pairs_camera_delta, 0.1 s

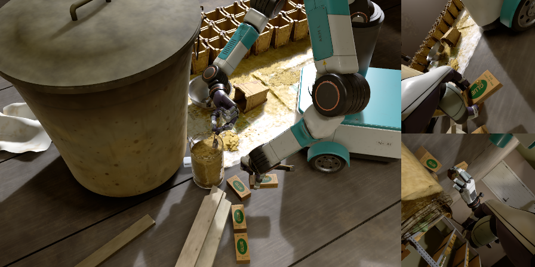R 51 -13 1320, -46 64 -61, 88 44 -20, 0, tips 15 41 121, 23 54 121, 6 55 122, -8 29 64, -17 31 56. L 179 154 1386, -7 78 63, 3 63 -78, 36, tips 15 -19 122, 24 -71 123, 6 -71 122, -8 -28 65, -16 -31 57. Camera 1204, -4 -69 -72

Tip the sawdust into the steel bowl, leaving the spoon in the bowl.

R: position x=+0 y=+0 z=+0 rotation rx=-0.1 ry=+0.2 rz=-0.1 thumb thumb_x=+2 thumb_y=+10 thumb_z=-4 index index_x=-1 index_y=-5 index_z=-2 middle middle_x=+0 middle_y=-4 middle_z=-2 ring ring_x=+0 ring_y=+0 ring_z=-1 little little_x=+0 little_y=+0 little_z=+1 | L: position x=+0 y=+0 z=+0 grip=-15 thumb thumb_x=+1 thumb_y=-10 thumb_z=-2 index index_x=-1 index_y=+8 index_z=-1 middle middle_x=+0 middle_y=+4 middle_z=-1 ring ring_x=+0 ring_y=+0 ring_z=-2 little little_x=+1 little_y=+0 little_z=+1
